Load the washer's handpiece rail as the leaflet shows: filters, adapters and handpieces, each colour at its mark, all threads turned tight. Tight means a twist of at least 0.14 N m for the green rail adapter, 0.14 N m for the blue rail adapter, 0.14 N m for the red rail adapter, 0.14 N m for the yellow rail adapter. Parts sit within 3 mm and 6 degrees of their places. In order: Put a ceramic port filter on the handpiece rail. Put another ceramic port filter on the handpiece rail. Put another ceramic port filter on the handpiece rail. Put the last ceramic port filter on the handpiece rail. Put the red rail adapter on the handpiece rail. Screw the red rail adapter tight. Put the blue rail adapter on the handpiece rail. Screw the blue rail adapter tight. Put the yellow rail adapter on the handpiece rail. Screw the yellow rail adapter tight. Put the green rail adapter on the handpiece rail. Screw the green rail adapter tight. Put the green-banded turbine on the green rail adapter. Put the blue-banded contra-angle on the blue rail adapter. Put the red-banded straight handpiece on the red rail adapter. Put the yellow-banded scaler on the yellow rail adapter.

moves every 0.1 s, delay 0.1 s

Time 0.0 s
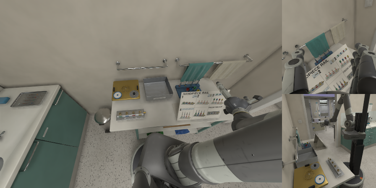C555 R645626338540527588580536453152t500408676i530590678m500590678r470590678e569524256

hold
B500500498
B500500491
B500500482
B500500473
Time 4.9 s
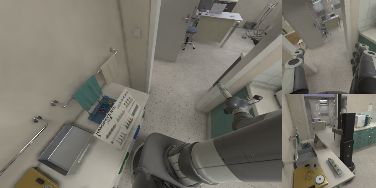C555 R645626338539527588580536453152t500408676i530590678m500590678r470590678e569524256

B500500544
B500500550
B500500555
R499500500 B500500560
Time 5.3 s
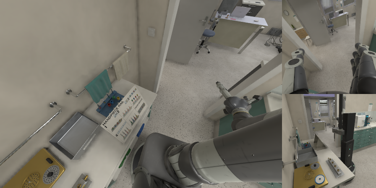C555 R645626338539527588580536453152t500408676i530590678m500590678r470590678e569524255

B500500565
B500500569
B500500573
B500500576
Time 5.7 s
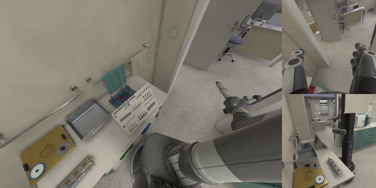C555 R644626338539527588580536453152t500408676i530590678m500590678r470590678e569524256

B500500579
B500500581
B500500582
B500500582
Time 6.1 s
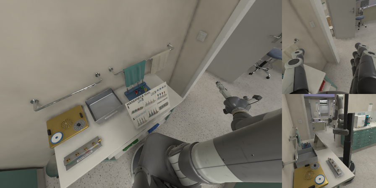C555 R645626338539527588580536453152t500408676i530590678m500590678r470590678e569524256

R500500500 B500500583
B500500584
B500500583
B500500581
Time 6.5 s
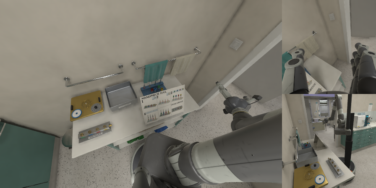C555 R645626338540527588580536453152t500408676i530590678m500590678r470590678e569524256

B500500580
B500500577
B500500574
B500500570
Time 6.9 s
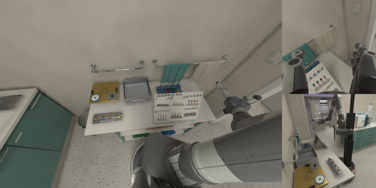C555 R645626338540527588580536453152t500408676i530590678m500590678r470590678e569524256

B500500566
B500500562
B500500557
B500500552
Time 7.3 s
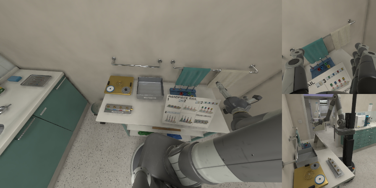C555 R645626338540527588580536453152t500408676i530590678m500590678r470590678e569524256

B500500546
B500500540
B500500534
R501500499 B500500528
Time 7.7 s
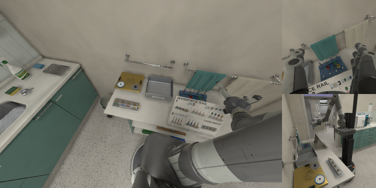C555 R645626338540527588580536453152t500408676i530590678m500590678r470590678e569524256

B500500521
B500500513
B500500506
hold
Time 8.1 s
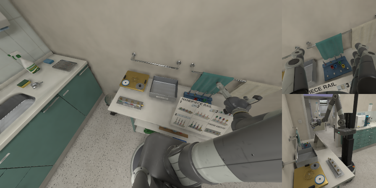C555 R645626338540527588580536453152t500408676i530590678m500590678r470590678e569524256

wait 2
Ri500503499r500503499
Ri500513494r500513494
Ri500520490r500520490
Ri500528483r500528483
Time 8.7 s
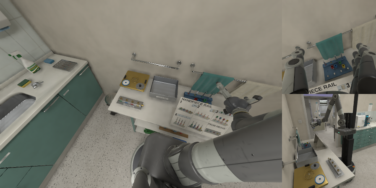C555 R645626338539527588580536453152t500408676i530597675m500590678r470597675e569524256

Ri500522485r500522485
Ri500512491r500512491
Ri500506494r500506494
hold
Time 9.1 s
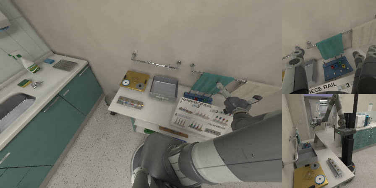C555 R645626338539527588580536453152t500407676i530622660m500590678r470622660e569524256

Rt500501500m500499500
R497497507498496499500t500509500m500491500
R493493517495491498500t500512500m500488500
R491493521493488498500t500511500m500489500
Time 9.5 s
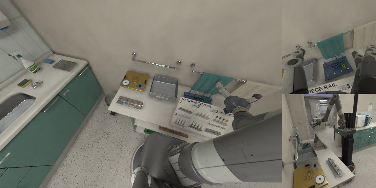C555 R643625342534529589584534457144t500415677i530619662m500582679r470619662e568524256

R491495521491487498500t500509499m500490499
R493499519489487497500t500508499m500489499
R494504517488487497500t500507500m500489500
R497508515487488497500t500506500m500488500
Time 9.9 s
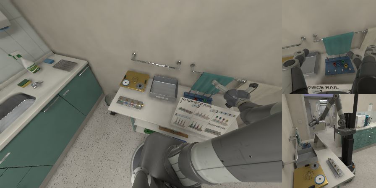C555 R639625350518542589592524470120t500425676i530619662m500568678r470619662e567524257

R500511513486490497500t500507500m500487500
R502515510486491497500t500508500m500488500
R504517508486492496500t500508500m500488500
R507519507485492496500t500509500m500488498
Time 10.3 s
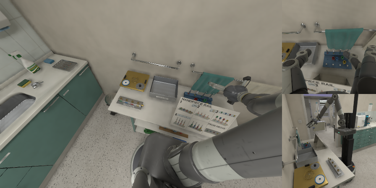C555 R640632355508559580597514480098t500433676i530619662m500554678r470619662e571525260

R509521506485493495500t500509499m500488493
R511523505485493495500t500510500m500488488
R512524504485494494500t500510500m500487485
R515526504485494494500t500510500m500489489
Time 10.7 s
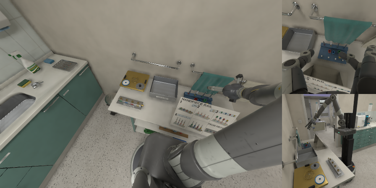C555 R644642356505575566599503489071t500443676i530619662m500537666r470619662e577529267

R516527504485494493500t500510499m500490494
R517529504485495493500t500511492m500491498
R518529504485495492500t500512487m500494499
R518531505485495492500t500512483m500494499
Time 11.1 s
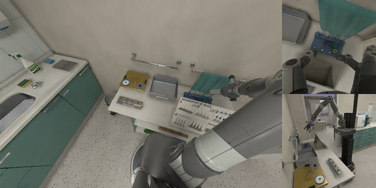C555 R652655358508587548600491499046t500457670i530619662m500526660r470619662e583534279

R520532505486495492500t500512488m500496500
R521532506486494491500t500509493
R521532507487494491500t500507498m500498500
R518530507489495491500t500505500
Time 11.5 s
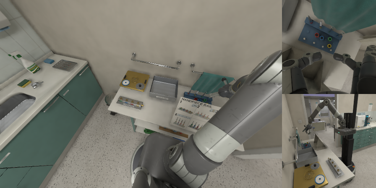C555 R662669360516594530597480511030t500469657i530619662m500522660r470619662e587544294

R516525506491497492500t500505501
R510515504494498495500t500503500m500498499
R503506502t500505499i500503497m500493497r500503497
R500501500t500501500i500506495m500498500r500506495
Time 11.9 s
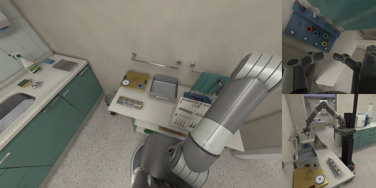C555 R667677362522595522595475517025t500473658i530619662m500521660r470619662e587550302

Rt500504499i500503497m500495498r500503497
Rt500502501i500505496m500504502r500505496
R501508500499500501500i500503497m500504501r500503497
R503520498498499502500
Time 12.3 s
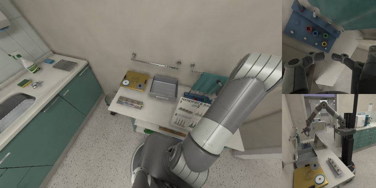C555 R667678362522595521595475516020t500476658i530623659m500520660r470623659e588551303

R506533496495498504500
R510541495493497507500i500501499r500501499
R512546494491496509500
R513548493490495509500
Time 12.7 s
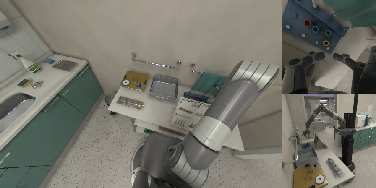C555 R670695359511599512596486523022t500476658i530624657m500522660r470624657e598565310

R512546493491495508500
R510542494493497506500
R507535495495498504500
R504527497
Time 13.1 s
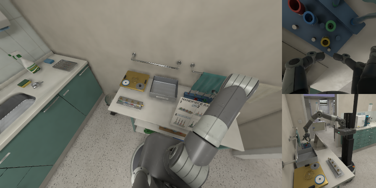C555 R674714356500600500596500529022t500476658i530625657m500522660r470624657e607585315

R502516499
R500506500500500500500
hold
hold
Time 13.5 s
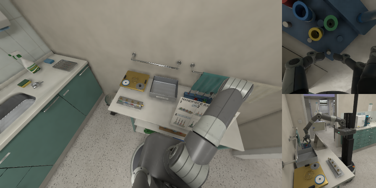C555 R675718356500600500596500530022t500476658i530625657m500522660r470624657e608589315

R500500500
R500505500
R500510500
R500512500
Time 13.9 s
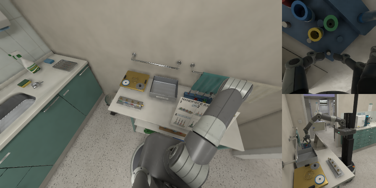C555 R675720356500600500596500529022t500476658i530625657m500522660r470625657e609590316

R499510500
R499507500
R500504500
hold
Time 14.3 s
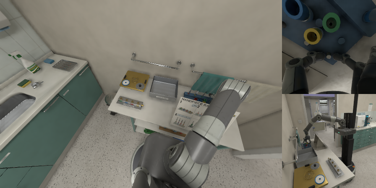C555 R675723356500600500596500529022t500476658i530625657m500522660r470625657e609592316

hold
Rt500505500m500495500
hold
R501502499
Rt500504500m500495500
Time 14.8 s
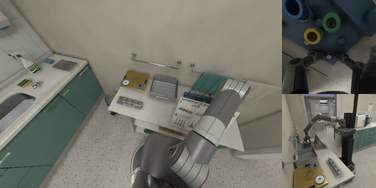C555 R675723356500600500596500529016t500479658i530625657m500518660r470625657e610592316

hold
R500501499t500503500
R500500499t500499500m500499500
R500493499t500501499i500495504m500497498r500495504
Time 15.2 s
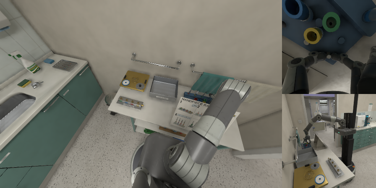C555 R675723356500600500596500529011t500481658i530625657m500516660r470625657e610592316

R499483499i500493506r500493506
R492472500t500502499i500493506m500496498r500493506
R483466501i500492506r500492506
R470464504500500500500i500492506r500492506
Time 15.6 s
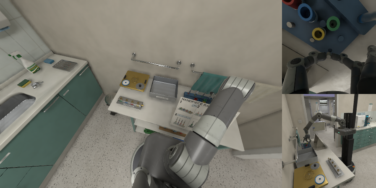C555 R671713356500600500596500529011t500481658i530617663m500515659r470617663e605582315

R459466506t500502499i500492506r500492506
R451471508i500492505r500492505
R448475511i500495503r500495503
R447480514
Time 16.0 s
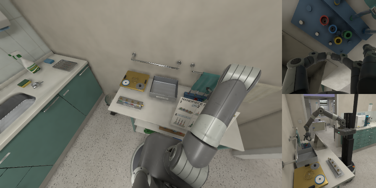C555 R651699360501600501596499529010t500481657i530607670m500515659r470607670e591565315

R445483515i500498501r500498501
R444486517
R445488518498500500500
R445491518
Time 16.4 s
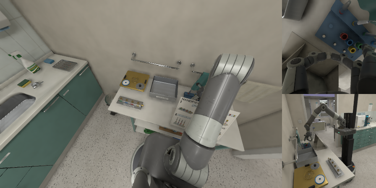C555 R627693367501600500596499529010t500481657i530606671m500515659r470606671e575557316

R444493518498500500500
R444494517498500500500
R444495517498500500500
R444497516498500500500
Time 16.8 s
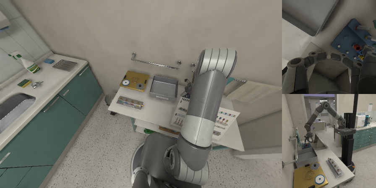C555 R602690374502600497596499529010t500481657i530605671m500515659r470605671e560553317

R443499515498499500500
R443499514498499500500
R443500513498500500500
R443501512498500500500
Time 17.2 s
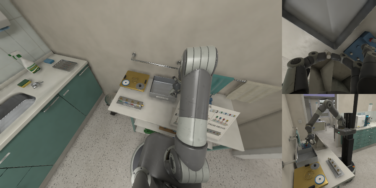C555 R577690381502600494596499529010t500481657i530605671m500515659r470605671e546553318

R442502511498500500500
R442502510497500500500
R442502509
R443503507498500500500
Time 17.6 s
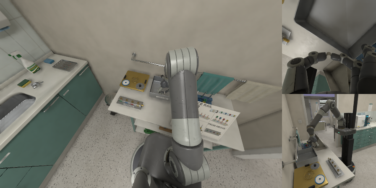C555 R552690385503600491596500529010t500481657i530605671m500515659r470605671e532556319

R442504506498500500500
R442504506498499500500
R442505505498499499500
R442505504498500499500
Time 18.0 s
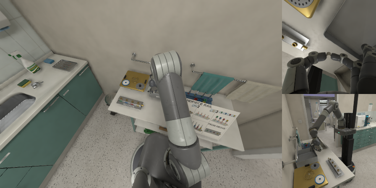C555 R526692387504599488595500530010t500481657i530605671m500515659r470605671e520561319

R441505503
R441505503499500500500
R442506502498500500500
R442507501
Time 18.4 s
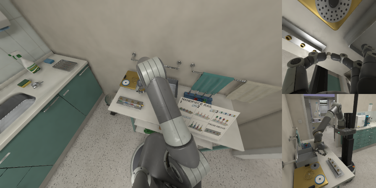C555 R500695389505599485596499529010t500481657i530605671m500515659r470605671e508569320

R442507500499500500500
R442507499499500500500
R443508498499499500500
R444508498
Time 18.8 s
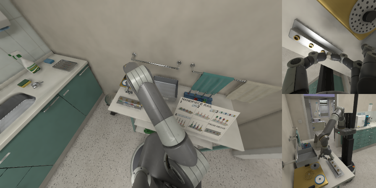C555 R474698388506598483595499530010t500481657i530605671m500515659r470605671e497579319

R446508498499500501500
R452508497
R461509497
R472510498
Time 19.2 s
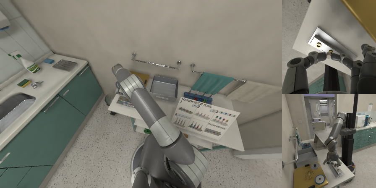C555 R455701387506598482595500530010t500481657i530605671m500515659r470605671e490589319

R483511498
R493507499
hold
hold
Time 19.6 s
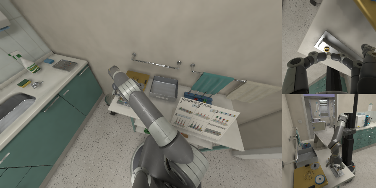C555 R448705386506598482595500530010t500481657i530605671m500515659r470605671e487596319

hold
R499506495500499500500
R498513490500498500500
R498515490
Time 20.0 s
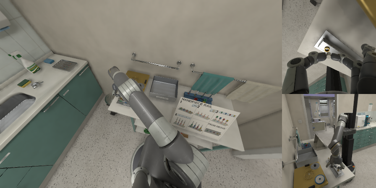C555 R448707384506598482595500531010t500481657i530605671m500515659r470605671e486596319

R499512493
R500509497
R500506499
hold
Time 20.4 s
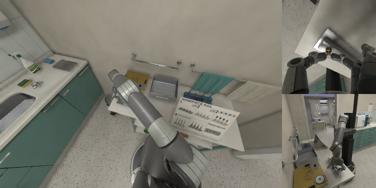C555 R448712382506598482595500532010t500481657i530605671m500515659r470605671e486597318

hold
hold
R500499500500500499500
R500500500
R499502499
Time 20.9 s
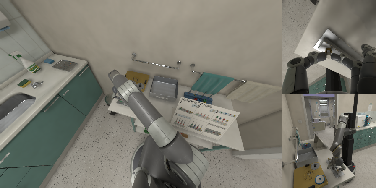C555 R448712383507598482595499532010t500481657i530605671m500515659r470605671e485598318

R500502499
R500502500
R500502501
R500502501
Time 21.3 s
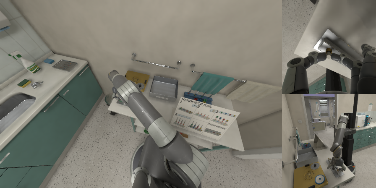C555 R447713382507598482595499532010t500481657i530605671m500515659r470605671e485599319

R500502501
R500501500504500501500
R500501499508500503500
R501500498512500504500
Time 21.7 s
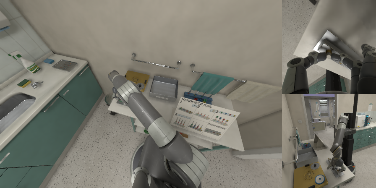C555 R447714383506599486595499532010t500481657i530605671m500515659r470605671e485595316

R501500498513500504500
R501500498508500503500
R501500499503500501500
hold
